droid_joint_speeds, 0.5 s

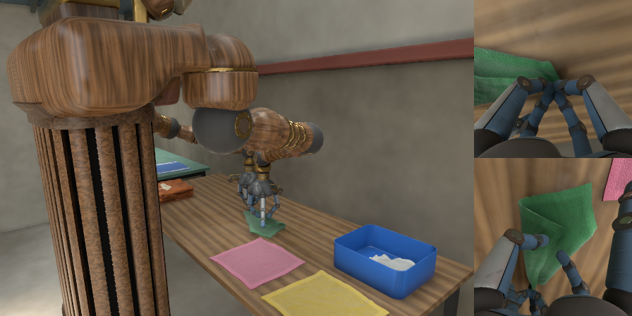R joints -10 79 -106 62 87 -71 -61, 655 237 58, 0 1 -100, -70 71 1, 27, tips 0 -24 177, 142 0 161, 0 22 176, -143 0 160. L joints 54 79 -108 83 81 -71 -33, 723 400 54, 0 0 -100, -42 91 0, 3, tips 0 15 175, 9 2 172, -1 -8 172, -13 -1 175. Torso joints 377. Base. Camera -314 -770 649, 62 76 -22, 77 -64 -4

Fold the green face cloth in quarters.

[-0.03, -0.05, 0.00, -0.06, -0.02, 0.02, -0.10, 0.82, 0.000, -0.020, 0.010, 0.008, 0.000, -0.005, 0.000, 0.030, 0.016, -0.009, 0.000, -0.006, 0.00, 0.00, 0.00, 0.00, 0.00, 0.00, 0.00, 1.00, 0.000, 0.000, 0.000, 0.000, 0.000, 0.000, 0.000, 0.000, 0.000, 0.000, 0.000, 0.000, 0.000, 0.000, 0.000, 0.000]
